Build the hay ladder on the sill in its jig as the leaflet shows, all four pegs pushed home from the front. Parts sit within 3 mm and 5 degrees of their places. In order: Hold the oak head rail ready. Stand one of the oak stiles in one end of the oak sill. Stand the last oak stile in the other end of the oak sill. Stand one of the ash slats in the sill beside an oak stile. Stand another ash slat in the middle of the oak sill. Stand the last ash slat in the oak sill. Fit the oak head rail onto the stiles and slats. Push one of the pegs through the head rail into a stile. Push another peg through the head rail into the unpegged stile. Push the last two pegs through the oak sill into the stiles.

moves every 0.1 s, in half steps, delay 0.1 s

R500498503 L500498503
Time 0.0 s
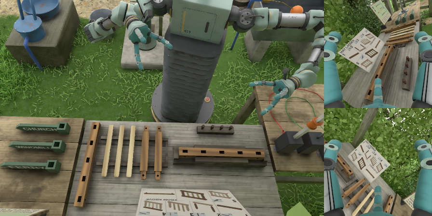C559 R495653403548507413413490451142t500418647i571541647m429541647e421696480 L619700381411507456455497589142t500582647i571459647m429459647e697661464

R500492503 L500492503
R500478503e502482499 L500478503e500484497
R500462503e500466500 L500460503e500464497
R498448504e501452502 L500446503e499450496
R498450504e500454503 L498450504e499452496
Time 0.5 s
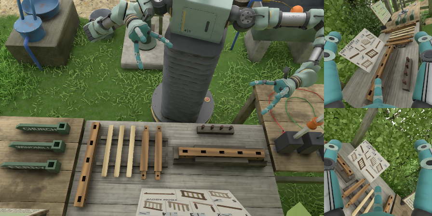C559 R495651403548507413413490451142t500418647i571541647m429541647e421693479 L619697381411507456455497589142t500582647i571459647m429459647e697658464

R498464504e501468502 L498464504e499466496
Re500484500
L498492501
hold
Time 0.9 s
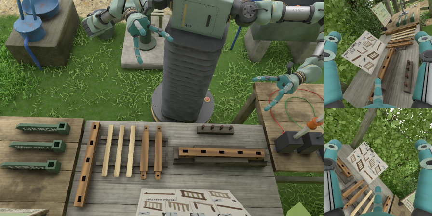C559 R495644404548507413413490451142t500418647i571541647m429541647e421687480 L619690382411507456455497589142t500582647i571459647m429459647e697651464

hold
hold
hold
B501498500
B503491502
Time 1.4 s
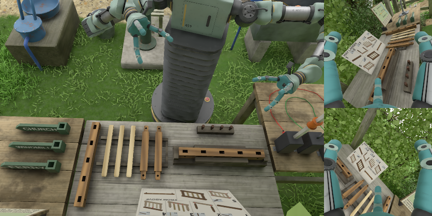C559 R495644403548507413413490451142t500418647i571541647m429541647e421687479 L619690381411507456455497589142t500582647i571459647m429459647e697652464

B507482504
B511471506
B515462507
B518453508
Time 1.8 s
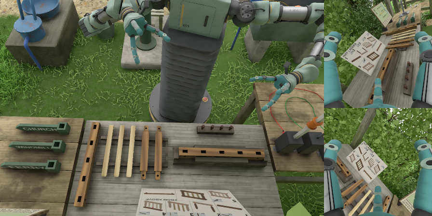C559 R491644403549507413414489451142t500418647i571541647m429541647e414687478 L614691382411506455455497589142t500582647i571459647m429459647e690652465

B521446510
B523440511
B525436513
B526434513
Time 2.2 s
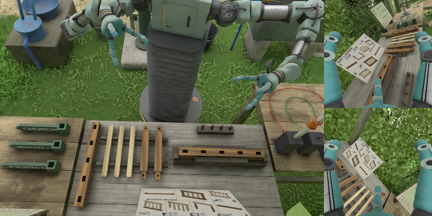C559 R466644399551507415415490448142t500418647i571541647m429541647e385687471 L591690381412507452452497588142t500582647i571459647m429459647e662652467

B527432513
B526432512
B526434512
B524438512
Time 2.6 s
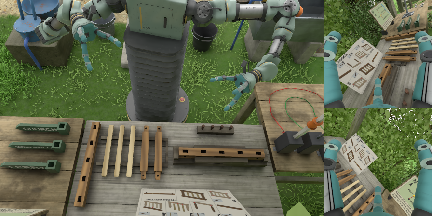C559 R444644394554507416417490445142t500418647i571541647m429541647e364687464 L569690381414507449449497586142t500582647i571459647m429459647e641652468

B522443511
B519450510
B517458508
B514466507
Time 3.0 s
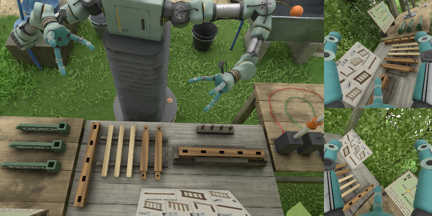C559 R419644388557507418419490442142t500418647i571541647m429541647e336686455 L545690379416507446446497584142t500582647i571459647m429459647e613652470

B510475505
B505485503
hold
hold
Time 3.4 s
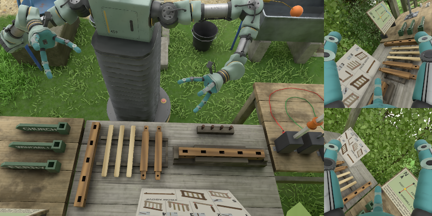C559 R411645385558507419420490441142t500418647i571541647m429541647e329686452 L537690378417507445445497584142t500582647i571459647m429459647e605652470

hold
hold
hold
hold
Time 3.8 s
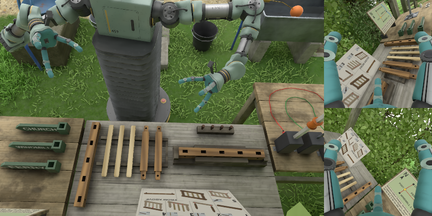C559 R413644386558507419420489441142t500418647i571541647m429541647e329686452 L539690379417507445445497584142t500582647i571459647m429459647e605652470

hold
hold
hold
hold
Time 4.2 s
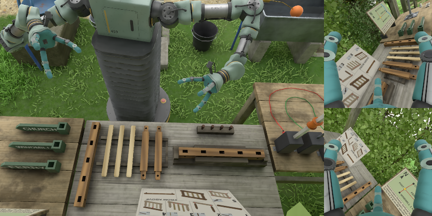C559 R412644386558507419420490441142t500418647i571541647m429541647e329687452 L538690378416507445445497584142t500582647i571459647m429459647e605652470

hold
hold
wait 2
R503498505502498499500
R507500507503496498500
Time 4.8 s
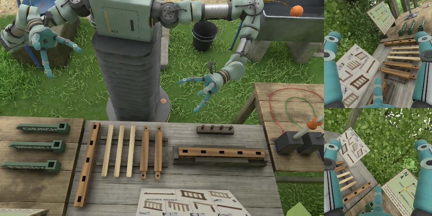C559 R412644386558507419420490441142t500418647i571541647m429541647e329687452 L538690378417507445445497584142t500582647i571459647m429459647e605652470

R515500507504492495500e502500496
R520502511505488494500e504502495
R526502513507486493500e504500492
R533500516510482490500e505498489
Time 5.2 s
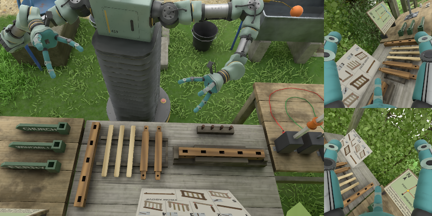C559 R415645386561508421422493438142t500418647i571541647m429541647e330687452 L538690378417507445445497584142t500582647i571459647m429459647e605652470

R538500519512480486500e505498489
R544500520516476484500e506496488
R547500525517474483500e506496488
R550498528521470481500e508498484
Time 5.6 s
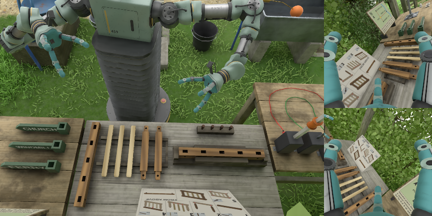C559 R421645389570508429429502430142t500418647i571541647m429541647e330686450 L538690378417507445445497584142t500582647i571459647m429459647e605652470

R552496532524468478500e508496484
R554492535526466474500e509500481
R555486537529466472500e511492480
R555482539532464470500e512492479
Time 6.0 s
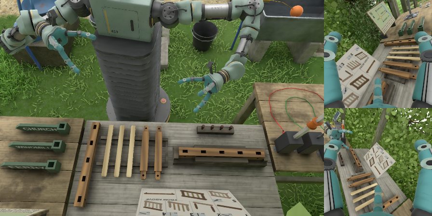C559 R431645395584507445445522419142t500418647i571541647m429541647e332685447 L538690378417507445445497584142t500582647i571459647m429459647e605652470

R551476540536464467500e512492479
R549470541539462465500e513496476
R544466538542464463500e513496476
R540460533547464459500e514494475
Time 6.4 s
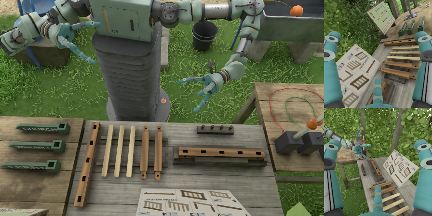C559 R441641401594499465469548418142t500418647i571541647m429541647e334683443 L538690378417507445445497584142t500582647i571459647m429459647e605652470

R537454528551466459500e516490474
R533450518555468456500e518490473
R527446510559470456500e518492473
R522448497564472455500e518492473
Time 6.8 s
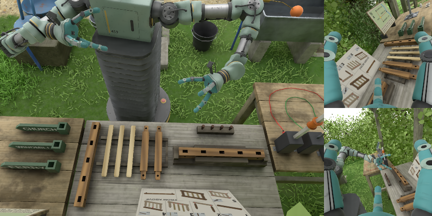C559 R447633406597484481499574433142t500418647i571541647m429541647e336681439 L538690378417507445445497584142t500582647i571459647m429459647e605652470

R517448483566474455500e518490473
R514452468572478456500e524486471
R511454453575482457500e524484471
R509464440579486459500
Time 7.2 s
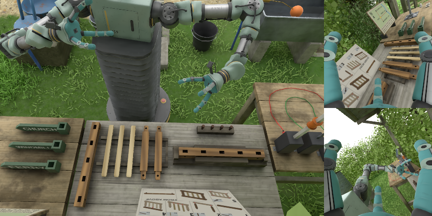C559 R450626403594468485524589462142t500418647i571541647m429541647e339679436 L538690378417507445445497584142t500582647i571459647m429459647e605652470

R507476424581490459500
R506490412584494463500
R507504399586500466500e520480473
R507518392587504470500
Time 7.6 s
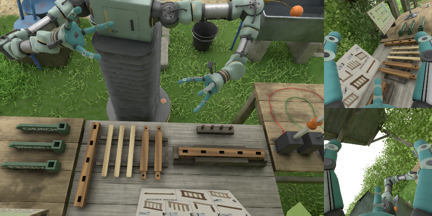C559 R451621391586456474547588506142t500418647i571541647m429541647e342677431 L538690378417507445445497584142t500582647i571459647m429459647e605652470

R508536387587508475500
R508550384587512477500e526470471
R507566385587518480500e525472473
R503580387586522486500e531470471
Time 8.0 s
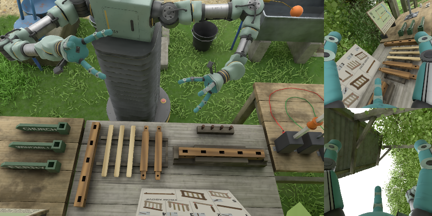C559 R453626371578461451560567544142t500418647i571541647m429541647e346672427 L538690378417507445445497584142t500582647i571459647m429459647e605652470

R499592395583524490500
R495600403581528494500
R490606414579530498500
R482608427576532503500e533450477
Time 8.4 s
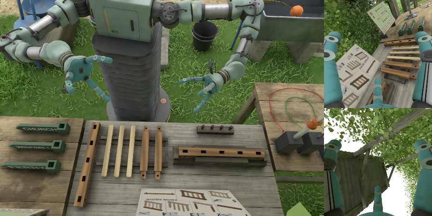C559 R453641352568485428571536560142t500418647i571541647m429541647e350667422 L538690378417507445445497584142t500582647i571459647m429459647e605652470

R476610439573534507500e529452479
R469610453570534509500
R466604466567536511500
R461602479564536514500
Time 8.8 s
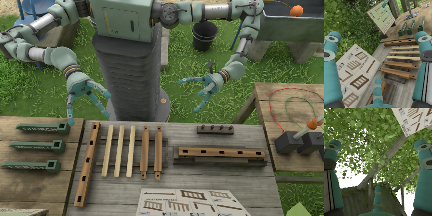C559 R449663339551524418583510555142t500418647i571541647m429541647e356657418 L538690378417507445445497584142t500582647i571459647m429459647e605651470

R457596491562536515500
R452586502558534515500
R452578512555532515500
R450568519552532517500
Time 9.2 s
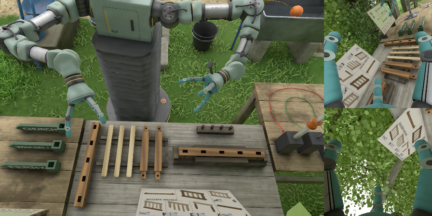C559 R442678337534552422591501541142t500418647i571541647m429541647e360651417 L538690378417507445445497584142t500582647i571459647m429459647e605652470

R450560526549530517500
R450548530544530518500
R453540534542528517500
R457532536539526517500
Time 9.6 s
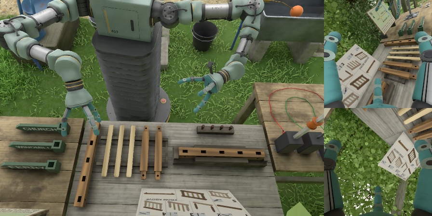C559 R432691341513577437598501522142t500418647i571541647m429541647e365643415 L538690378417507445445497584142t500582647i571459647m429459647e605652470

R458524537535524515500
R461518538532522514500
R464514535529520514500
R468508535526518513500
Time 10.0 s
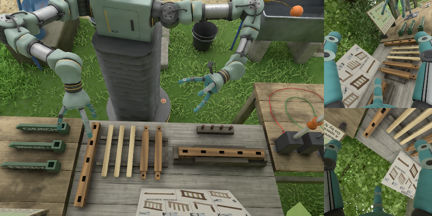C559 R426696346500587451599505510142t500418647i571541647m429541647e368639415 L538690378417507445445497584142t500582647i571459647m429459647e605652470

R472504532523516511500
R475500530520514511500
R477500526517514507500
R480498524515512507500
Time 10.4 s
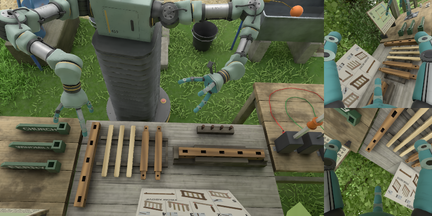C559 R421697352490593464599511502142t500418647i571541647m429541647e370634415 L538690378417507445445497584142t500582647i571459647m429459647e605652470

R484496519513510505500
R489496515511506505500
R491496511
R494496509504502502500
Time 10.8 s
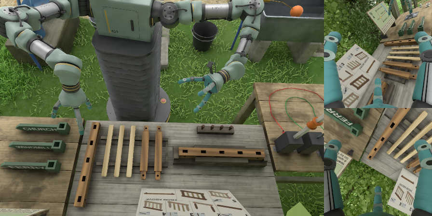C559 R418697355485595473599515497142t500418647i571541647m429541647e373632415 L538690378417507445445497584142t500582647i571459647m429459647e605652470

hold
hold
hold
hold
hold
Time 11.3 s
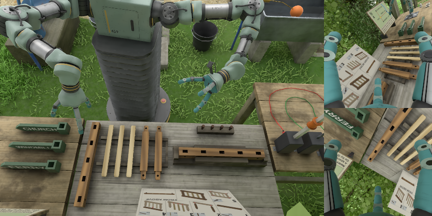C559 R418697356484595475599516496142t500418647i571541647m429541647e373631416 L538690378417507445445497584142t500582647i571459647m429459647e605652470

R498496504
R496496505
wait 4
R500504500t500508500i493496500m507496500
R499512496t500512500i490494500m510494500
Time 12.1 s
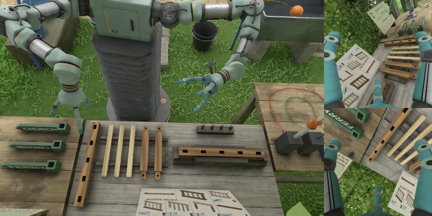C559 R417697356484595475599516496142t500418647i571541647m429541647e372631416 L538690378417507445445497584142t500582647i571459647m429459647e605652470

R500530486t500511500i490494500m510494500
R499544478t500508499i491495499m509495499
R501560470t500506500i491495500m509495500
R500568466t500505500i490495500m510495500
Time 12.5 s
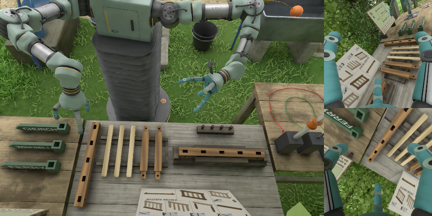C559 R418701354484595475599516497120t500431647i559534647m441534647e373634414 L538690378417507445445497584142t500582647i571459647m429459647e605652470

R502572464t500506500i490494500m510494500
R502574462t500507500i490494500m510494500
R502572462t500508500i490494500m510494500
R501574463497500500500t500508500i496498500m504498500
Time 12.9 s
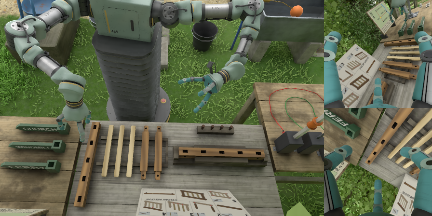C559 R418713348484595475599516496097t500439647i547527647m453527647e376644410 L538690378417507445445497584142t500582647i571459647m429459647e605652470

R502572464t500508500i496498500m504498500
R500572466t500509500i497498500m503498500
R503570466t500509500
R502570469t500505499i489494498m511494498
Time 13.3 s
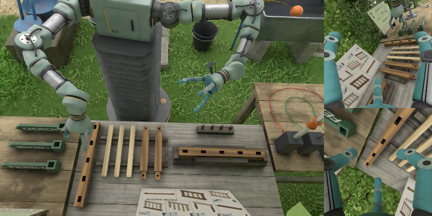C559 R419725341484595474599516496081t500449647i541524647m459524647e380654407 L538690378417507445445497584142t500582647i571459647m429459647e605651470

R502570472t500502500i499499500m501499500
R500568476t500501500
R499566478
R499564481
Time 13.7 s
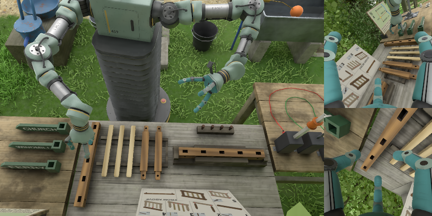C559 R419739335484595474599516496072t500455647i538522647m462522647e386666404 L538690378417507445445497584142t500582647i571459647m429459647e605651470

R500560486
R499552488
R499540491
R498526494
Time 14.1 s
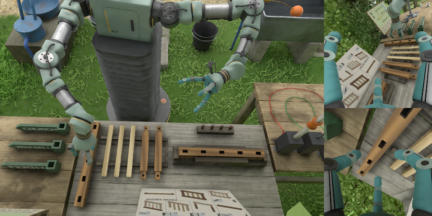C559 R419749332484595474599516496074t500455647i539522647m461522647e390674404 L538690378417507445445497584142t500582647i571459647m429459647e605651470

R499512498
hold
hold
hold
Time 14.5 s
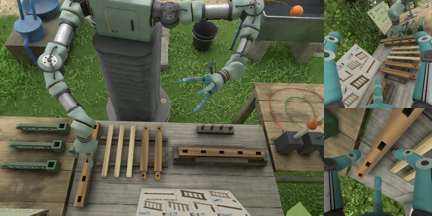C559 R419752331484595474599515496074t500455647i539522647m461522647e391675404 L538690378417507445445497584142t500582647i571459647m429459647e605651470

R498510504
R497524507
R497548510500502500500
R496564512
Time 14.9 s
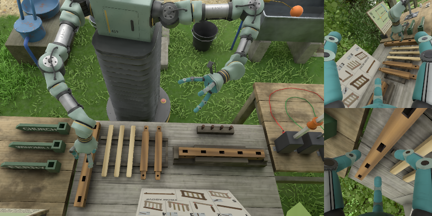C559 R419755332484595474599516496074t500455647i539522647m461522647e392678404 L538690378417507445445497584142t500582647i571459647m429459647e605651470

R496574512
R496570508
R497554507500500500500
R498538504t500504500i496498500m504498500
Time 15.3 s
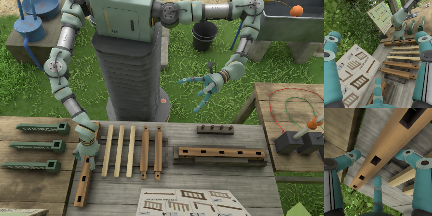C559 R419766333484595474599516495074t500455647i539522647m461522647e394684405 L538690378417507445445497584142t500582647i571459647m429459647e605651470

R498518504t500512500i489494500m511494500
Rt500512500
Rt500512500i489494500m511494500
Rt500502499i497497499m502499499
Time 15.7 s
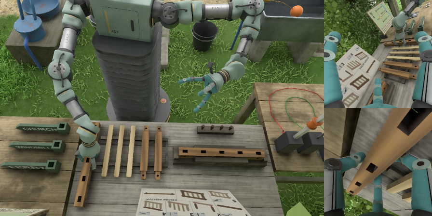C559 R419770333484595474599516495054t500465647i530519647m471517647e396688406 L538690378417507445445497584142t500582647i571459647m429459647e605651470

Rt500506498i494494497m506496497
R500498503t500511496i489491495m510492495
Rt500512496i489490495m511492495
Rt500515496i490490496m509491497
Ri494490497m506492498
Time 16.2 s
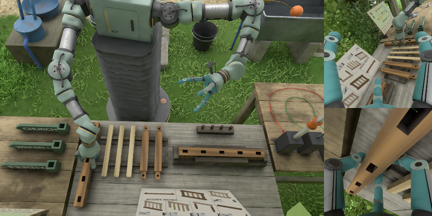C559 R419770333484595474599516495046t500465647i524517645m477516645e396688406 L538690378417507445445497584142t500582647i571459647m429459647e605651470

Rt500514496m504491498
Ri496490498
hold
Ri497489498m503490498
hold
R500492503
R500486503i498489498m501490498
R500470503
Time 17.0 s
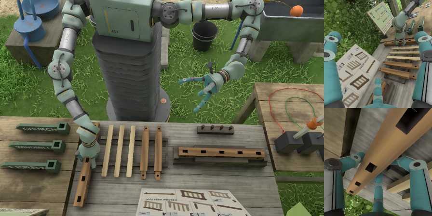C559 R419770333484595475599515495045t500464647i523516645m478515645e396688406 L538690378417507445445497584142t500582647i571459647m429459647e605651470

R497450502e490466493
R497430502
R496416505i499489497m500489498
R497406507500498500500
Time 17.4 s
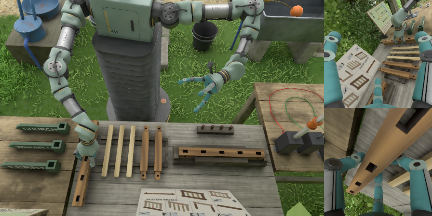C559 R419763333484595474599516495045t500464647i524516646m478515645e393683405 L538690378417507445445497584142t500582647i571459647m429459647e605652470

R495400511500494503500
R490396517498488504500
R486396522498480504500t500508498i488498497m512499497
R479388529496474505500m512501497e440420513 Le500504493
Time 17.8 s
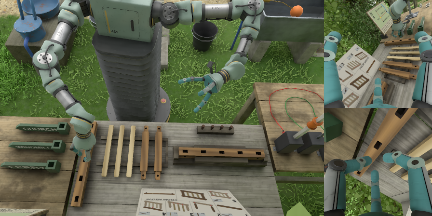C559 R418747334484595473599517499030t500478643i523506643m478505643e387673404 L538690378416507445445497584142t500582647i571459647m429459647e605652470

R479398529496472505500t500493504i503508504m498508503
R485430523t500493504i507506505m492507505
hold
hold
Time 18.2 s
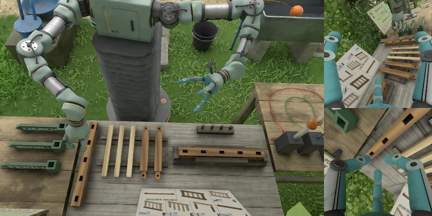C559 R415732338485594469597519512033t500474646i521512646m479512646e378661407 L538690379416507445445497584142t500582647i571459647m429459647e605652470

hold
R498502501t500499500i502501500m499501500
R498508501500502497500t500496500i504503500m496502500
R497518500498506494500
